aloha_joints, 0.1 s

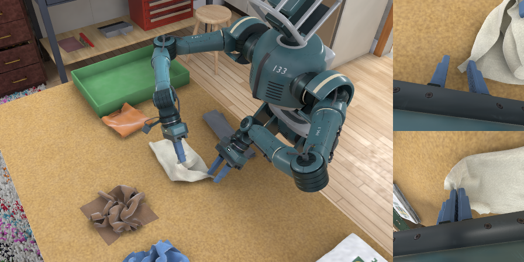R joints 88 24 -90 90 -78 59 63, 483 44 80, 1 55 -84, -2 -84 -55, 2. L joints 92 39 -114 138 -148 87 104, 404 129 31, 68 3 -74, -6 -99 -9, 32. Torso joints 279. Base. Camera 871 787 999, -37 -62 -69, -86 51 1
[1.603, 0.673, -1.997, 2.413, -2.580, 1.521, 1.814, 0.29, 1.528, 0.415, -1.575, 1.569, -1.361, 1.022, 1.108, 0.02, 0.279, 0.000, 0.000, 0.000]

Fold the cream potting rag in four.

[1.602, 0.704, -2.012, 2.426, -2.609, 1.512, 1.806, 0.29, 1.533, 0.373, -1.588, 1.544, -1.378, 1.022, 1.138, 0.03, 0.279, 0.000, 0.000, 0.000]
